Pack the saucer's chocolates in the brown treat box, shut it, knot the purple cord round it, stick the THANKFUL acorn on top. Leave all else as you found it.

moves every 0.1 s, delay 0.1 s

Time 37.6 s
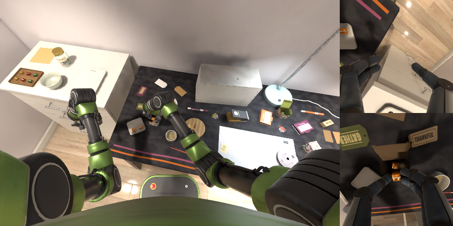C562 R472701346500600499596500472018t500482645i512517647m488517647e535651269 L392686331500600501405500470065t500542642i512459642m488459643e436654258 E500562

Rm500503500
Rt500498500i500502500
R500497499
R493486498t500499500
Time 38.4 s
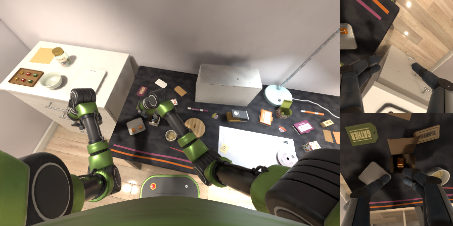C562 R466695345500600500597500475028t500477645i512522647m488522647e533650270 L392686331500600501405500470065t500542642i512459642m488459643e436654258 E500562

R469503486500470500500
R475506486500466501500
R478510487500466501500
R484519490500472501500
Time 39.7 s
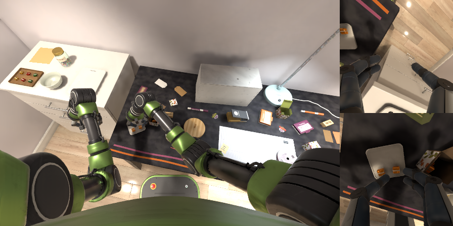C562 R452704339500600500595500533029t500477645i512522647m488522647e523644278 L392686331500600501405501470065t500542642i512459642m488459643e436654258 E500562

R501523500500504500500
R501526499
R501521499t500504500i500495500m500494500
R501513499
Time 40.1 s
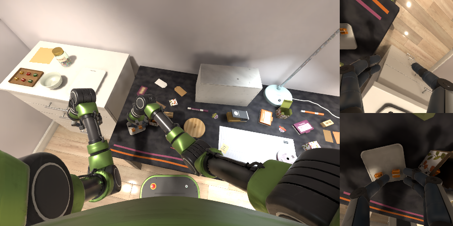C562 R452710339500600500596500530029t500477645i512522647m488522647e523644278 L392686331500600501405500470065t500542642i512459642m488459643e436654258 E500562

Rt500504500i500495500
Rt500504500i500495500m500495500
Rt500504500
Rt500502499i500499499m500498499
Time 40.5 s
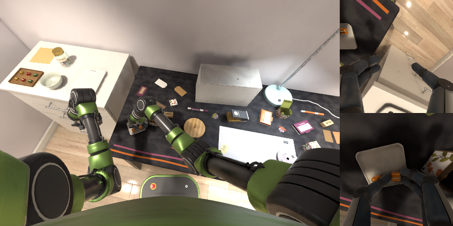C562 R452713339500600500596500529019t500481645i512517647m488517647e523644278 L392686331500600501405500470065t500542642i512459642m488459643e436654258 E500562

Rt500504498i500497498m500496498
Rt500506498i500496498m500495498
R501489499
R501471499
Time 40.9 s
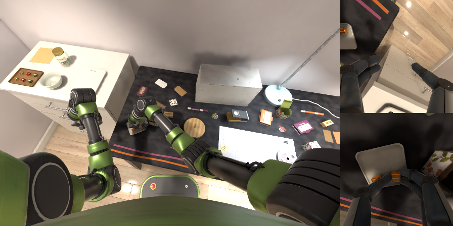C562 R452713339500600500596500529016t500482645i512515646m488515646e523644278 L392686331500600501405501470065t500542642i512459642m488459643e436654258 E500562

R503457502500503500500i500496499
R508454504500508500500
R516462509500515500500
R523472513500523500500
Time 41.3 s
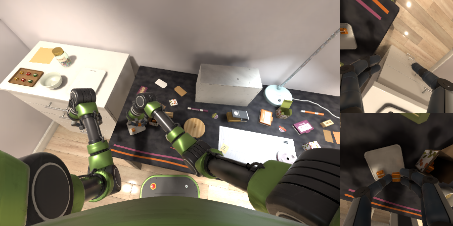C562 R453702340500600500597500526016t500483645i512515646m488516646e524645277 L392686331500600501405501470065t500542642i512459642m488459643e436654258 E500562

R528481517500529500500
R532487519500533500500
R537493520500531500500
R544499521500527500500
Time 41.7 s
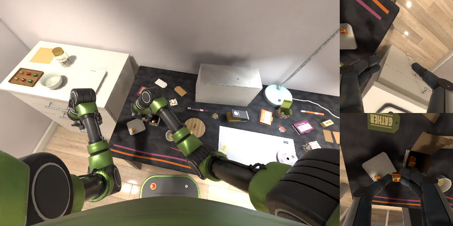C562 R461695345500600500600500497015t500483645i512515646m488515646e529647275 L392686331500600501405501470065t500542642i512459642m488459643e436654258 E500562

R540502517500519500500
R527502510
R513501504
R504500501
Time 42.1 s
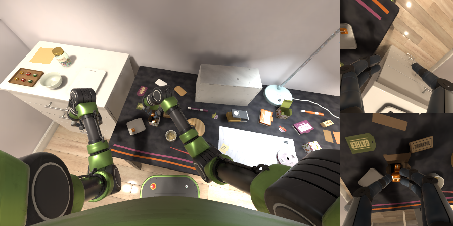C562 R473695351499600500596500472015t500483645i512515646m488516646e534649272 L392686331500600501405501470065t500542642i512459642m488459643e436654258 E500562

hold
hold
R500510498500499500500
R500519497500498500500t500503499i500497499m500497499
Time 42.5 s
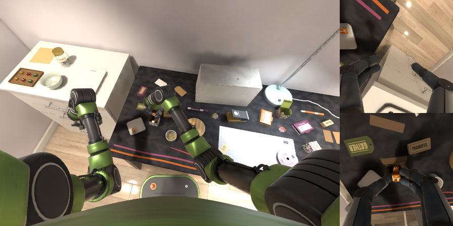C562 R474695351500600500596500471015t500483645i512515646m488515646e535649272 L392686331500600501405501470065t500542642i512459642m488459643e436654258 E500562

R500519497t500501500i500499500m500499500
R500511498t500499500i500501500m500501500
R500504499501499500500t500498500i500502500m500502500
Rt500497500i500504500m500504500
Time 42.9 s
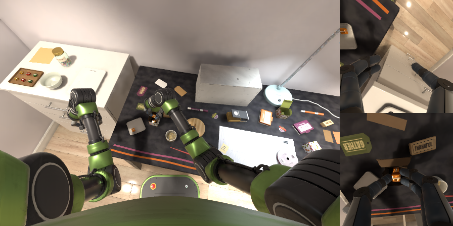C562 R474700351500600500596500473017t500482645i512516646m488516647e535649272 L392686331500600501405500470065t500542642i512459642m488459643e436654258 E500562

Rt500497500
Ri500503500m500503500
Ri500502500m500502500
R500497499t500499500
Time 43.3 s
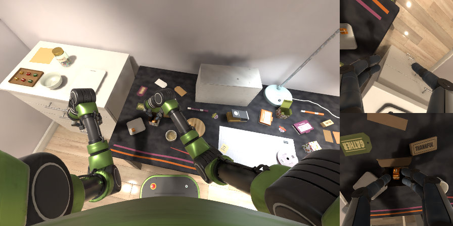C562 R473701351500600500596500474024t500479645i512520646m488520647e535649272 L392686331500600501405500470065t500542642i512459642m488459643e436654258 E500562

R494486497i500501500m500501500
R486475494500499500500t500498500i500502500m500502500
R472476488500494500500
R461485483500488500500
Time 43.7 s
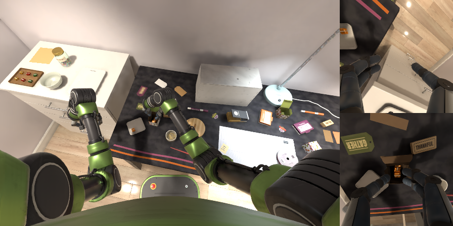C562 R472697350500600500596500474026t500478645i512521646m488521647e534649272 L392686331500600501405500470065t500542642i512459642m488459643e436654258 E500562

R457495479500480500500
R458501477500473500500
R461503477500468500500
R463505477499466500500
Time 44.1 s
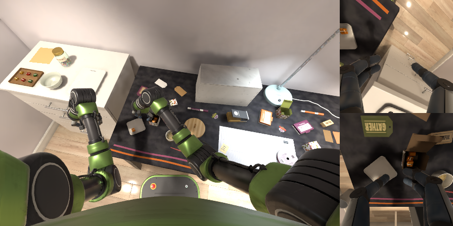C562 R459694345500600501600500493029t500476645i512522646m488522647e528647274 L392686331500600501405500470065t500542642i512459642m488459643e436654258 E500562

R465505477499465501500
R467508478499467501500
R474517482500474501500
R482525488500482500500
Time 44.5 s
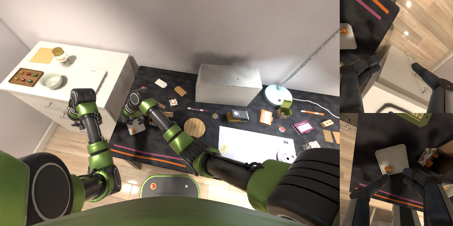C562 R446696337501600500595499531029t500476645i512522646m488523647e520643278 L392686331500600501405500470065t500542642i512459642m488459643e436654258 E500562

R491522493500490500500
R497513496
hold
hold
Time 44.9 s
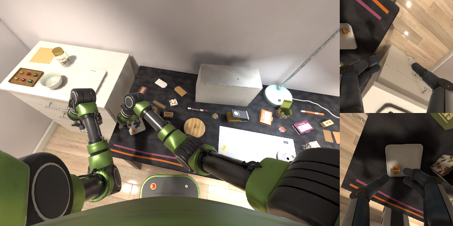C562 R442703335501600500589499546029t500476645i512522646m488523647e517641280 L392686331500600501405500470065t500542642i512459642m488459643e436654258 E500562

hold
hold
R501509500
R501520500500501501500
R502526500
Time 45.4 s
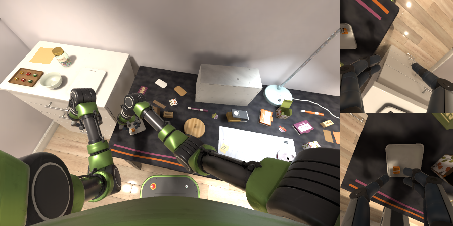C562 R441704334500600500589500547029t500476645i512522646m488523647e516641280 L392686331500600501405501470065t500542642i512459642m488459643e436654258 E500562

R502526500t500504500i500496500m500496500
R501517499m500495500
R501509499t500505500i500496500m500495500
Rt500505500i500496500m500495500
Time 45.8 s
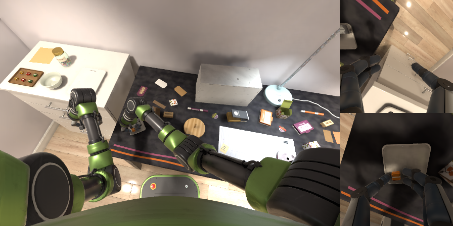C562 R442713335500600500589500546024t500479645i512520646m488520647e516640281 L392686331500600501405500470065t500542642i512459642m488459643e436654258 E500562

Rt500504500i500496500m500496500
Rt500501500i500499500m500499500
Rt500503499i500498499m500497499
Rt500506497i500496498m500495498
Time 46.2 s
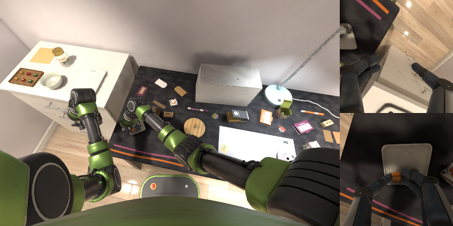C562 R442713335500600500589500546017t500482645i512517647m488517647e516640281 L392686331500600501405500470065t500542642i512459642m488459643e436654258 E500562

R501497499t500506498
R501481499i500496499
R502464500500501500500m500495499
R506455502500505500500t500503499i500498500m500496499
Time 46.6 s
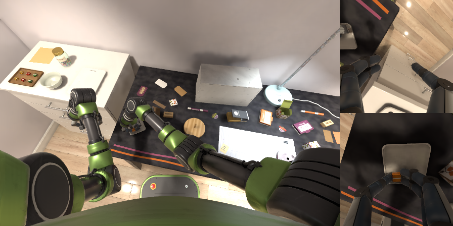C562 R442710335500600500589500546015t500484645i512516646m488516646e516640281 L392686331500600501405501470065t500542642i512459642m488459643e436654258 E500562

R513458504500510500500i500497499
R521468508500517500500t500504499
R528477511500524500500t500505499i500496499m500495499
R534485513499529500500t500505498
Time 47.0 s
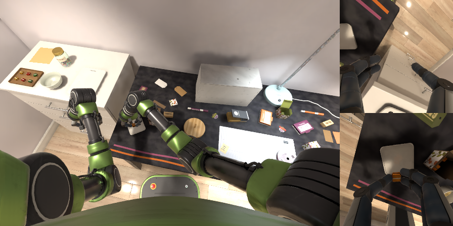C562 R446698337499600500594500534016t500483645i512516646m488516646e520643278 L392686331500600501405501470065t500542642i512459642m488459643e436654258 E500562

R538490515500532500500t500503499i500497499m500497499
R540493516500533500500
R541494516500533500500
R545498515500529500500m500496499
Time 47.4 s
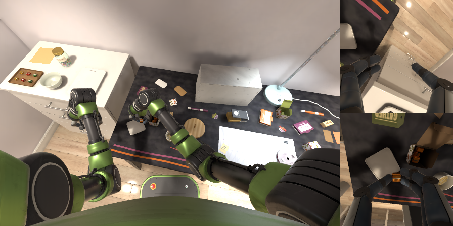C562 R458694342499600500600501498016t500483645i512516646m488516647e528647274 L392686331500600501405501470065t500542642i512459642m488459643e436654258 E500562

R547503513500522500500
R536504509500514499500
R521503504
hold
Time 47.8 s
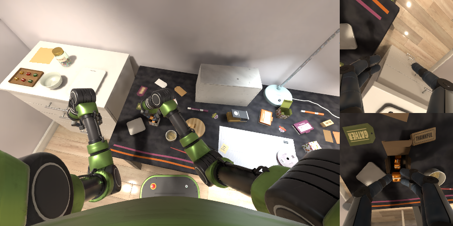C562 R471695346499600499597501474016t500483645i512516646m488516647e535650269 L392686331500600501405501470065t500542642i512459642m488459643e436654258 E500562

hold
hold
hold
R501510500501500500500
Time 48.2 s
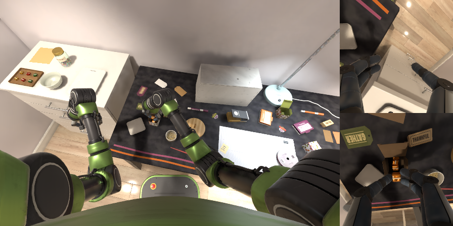C562 R472695346500600500596500473016t500483645i512516646m488516647e535650269 L392686331500600501405501470065t500542642i512459642m488459643e436654258 E500562

R501519501501501500500t500503499i500498500m500497499
R501519500t500501500i500499500m500499500
R501511500t500499500i500501500m500501500
Rt500498500i500502500m500502500
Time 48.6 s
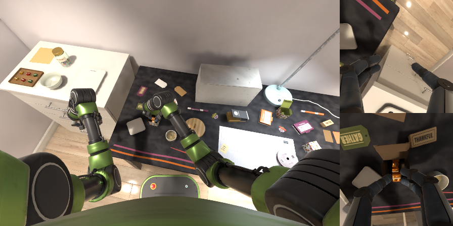C562 R472700346500600500596500472016t500483645i512517647m488516647e535651269 L392686331500600501405500470065t500542642i512459642m488459643e436654258 E500562

Rt500497500i500504500m500504500
Rt500497500
Rt500497500m500504500
hold
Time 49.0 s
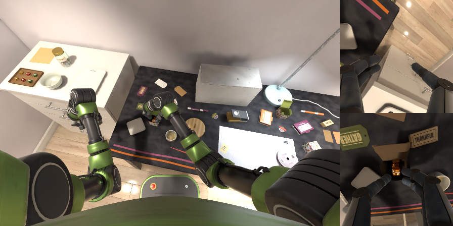C562 R472701347500600500596500472023t500480645i512520647m488520647e536651268 L392686331500600501405500470065t500542642i512459642m488459643e436654258 E500562

Ri500501500
Rt500499500
hold
hold
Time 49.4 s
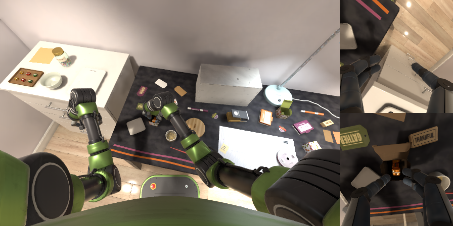C562 R472701347500600500596500472026t500478645i512521647m488522647e536651268 L392686331500600501405500470065t500542642i512459642m488459643e436654258 E500562

R501494499 L526506500507505498500t500500499i500501499m500501499
R501490499t500496500i500504500m500504500 L550514500515511497500
Rt500487500i500513500m500512500 L571519500521515496500i500500499
R501494500t500482500i500518500m500517500 L577520500524517496500m500500499
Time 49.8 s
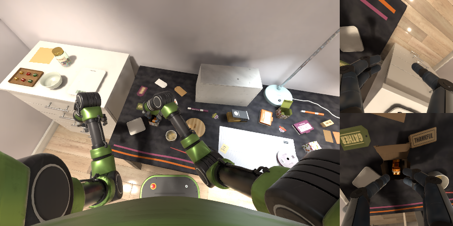C562 R473699346500600500596500472030t500476645i512523647m488524647e536651268 L401689332503600509403505476064t500541641i512460642m488460642e438655253 E500562

Rt500486500 L579521500525517497500
R501499501i500508500 L579522501526516498500
R501499501 L579523501526516499500
R501499501 L579522501526516499500
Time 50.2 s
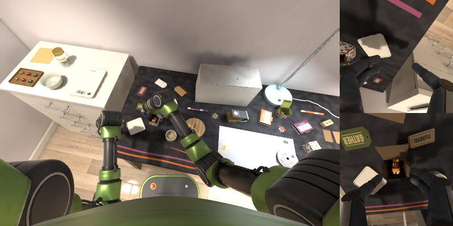C562 R472698347500600500596500472061t500460645i512539647m488539647e535650269 L426696333509593535401510497064t500542641i512460641m488460641e441654231 E500562

R501499501 L579523501526516500500
L579523501527515501500
R501499501 L579523501527515502500
L575522501526514503500
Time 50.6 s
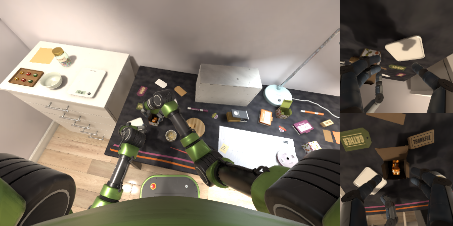C562 R473698348500600500596500472062t500460645i512539647m488539647e535650270 L452703335515580558402507516064t500542641i512460641m488460641e432651219 E500562

R500499501 L555515500519510502500
R501499501 L531508500
R501499501 L512502499
R501500501
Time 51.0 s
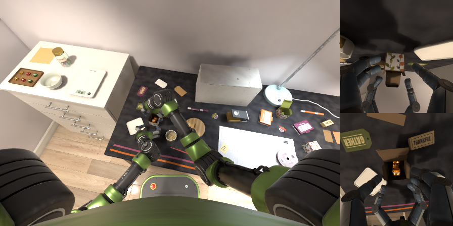C562 R473698348500600500596500472062t500460645i512539647m488539647e535650270 L469708335520567571404500527064t500542641i512460641m488460641e425651223 E500562

R500505500
R500510500t500504500i500496500m500496500
R501510499t500512500i500488500m500488500
R501506499t500512500i500488500
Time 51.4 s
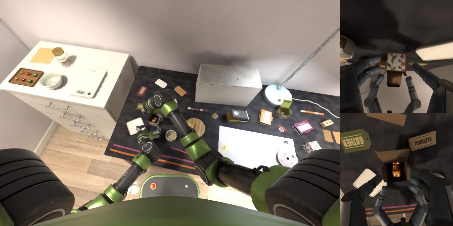C562 R473700349500600500596500472059t500461645i512537647m488538647e535650270 L469708335520567572404500527064t500542641i512460641m488460641e424651223 E500562

R501502499500500500500t500499500i500501500m500488500
Rt500501500i500499500m500498500
Rt500505499i500495499m500497499
Rt500504500i500496500m500496500
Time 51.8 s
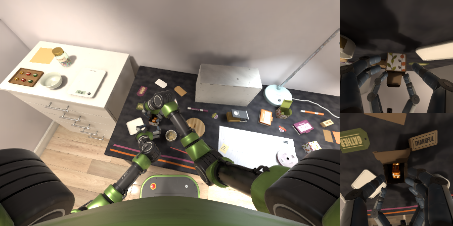C562 R473701348500600500596500472045t500467646i512532647m488527647e535650270 L469708335520567571404500527064t500542641i512460641m488460641e424651223 E500562

Rt500510500i500489500m500494500
Rt500504500i500495500
Rt500505500i500495500m500496500
Rt500501500
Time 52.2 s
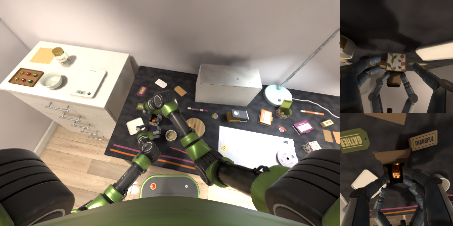C562 R473701348500600500596500472029t500476645i512523647m488522647e535650270 L469708335520567571404500527064t500542641i512460641m488460641e424651223 E500562

Rt500505499i500496499m500496499
Rt500501500i500499500m500499500
Rt500504499i500497499m500496499
Rt500501500i500499500m500501500
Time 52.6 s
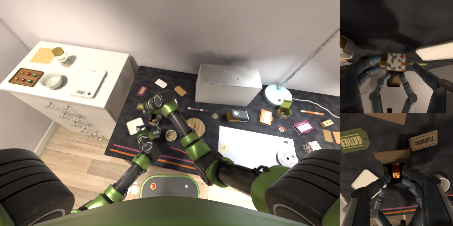C562 R473701348500600500596500472024t500479645i512520646m488519647e535650270 L469708335520567571404500527064t500542641i512460641m488460641e424651223 E500562

Rt500502500i500498500m500498500
Rt500505499i500496499m500497499
Rt500506498i500495498m500495498
Rt500504499i500496499m500497499
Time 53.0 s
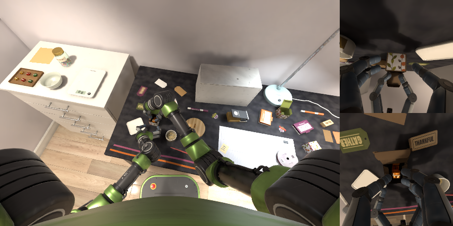C562 R473701348500600500596500472017t500482644i512517646m488516646e535650270 L469708335520567571404500527064t500542641i512460641m488460641e424651223 E500562

Rt500501500i500499500m500501500
Rt500495502i500504502m500505502
hold
hold
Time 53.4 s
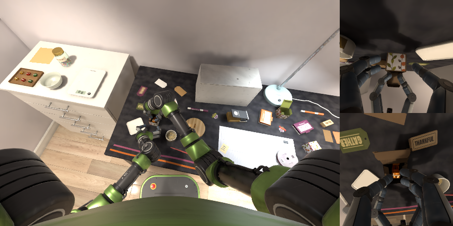C562 R473701348500600500596500472017t500483645i512517646m488517646e535650270 L469708335520567571404500527064t500542641i512460641m488460641e424651223 E500562

hold
Rt500499500m500501500
hold
hold
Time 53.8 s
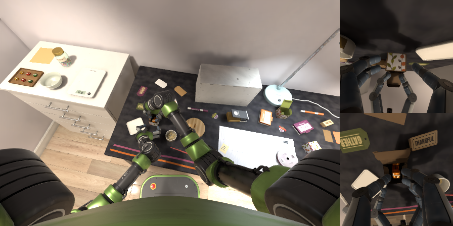C562 R473701348500600500596500472022t500480645i512519647m488519647e535650270 L469708335520567571404500527064t500542641i512460641m488460641e424651223 E500562

hold
L500500499
R500499500
hold
hold
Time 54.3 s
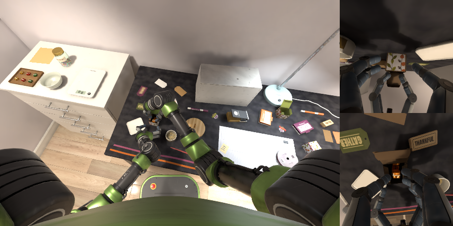C562 R473701349500600500596500472022t500480645i512519647m488520647e535650270 L469708335520567571404500527064t500542641i512460641m488460641e424651223 E500562

hold
hold
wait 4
R501500499
R501501499
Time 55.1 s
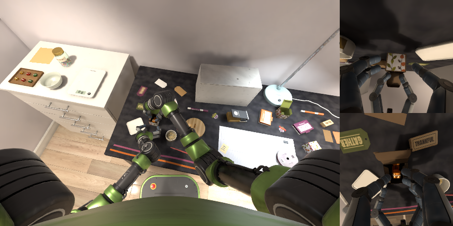C562 R473701349500600500596500472022t500480645i512519647m488520647e535650270 L469708335520567571404500527064t500542641i512460641m488460641e424651223 E500562

R501502499
R501502499
R500502499
R500502499
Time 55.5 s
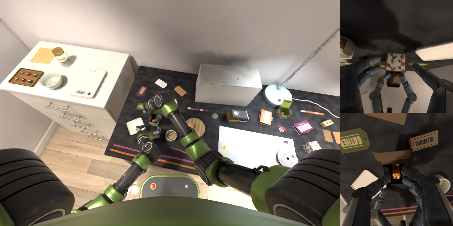C562 R473702349500600500596500472022t500480645i512519647m488520647e535650270 L469708335520567571404500527064t500542641i512460641m488460641e424651223 E500562

Ri500501500
L500500500
hold
hold
L500499499
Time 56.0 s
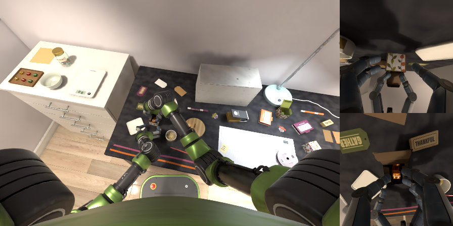C562 R473702349500600500596500472023t500480645i512519646m488520647e535650271 L469708335520567571404500527064t500542641i512460641m488460641e424651223 E500562

L500499499
Rm500499500
Ri500501500
R501500499t500503500i500496500m500496500 L501500501
R501492499t500504500m500495500 L503502508500501500500
R501484499t500504500i500495500 L506504517
R500478499t500504500i500495500m500495500 L508506524
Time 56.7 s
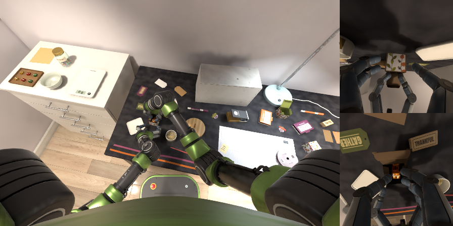C562 R473701349500600500596500472017t500482645i512516647m488517647e535650270 L469709337521567571404500528064t500542641i512460641m488460641e425651223 E500562

R500478499t500501500i500499500m500499500 L509507526
R501479499t500504499i500497499m500496499 L509507527
R502480502t500501500i500499500m500499500 L508506525500501500500t500496494i500504494m500504494
R505479515t500504499i500497499m500497499 L506504518t500495493i500505493m500505493
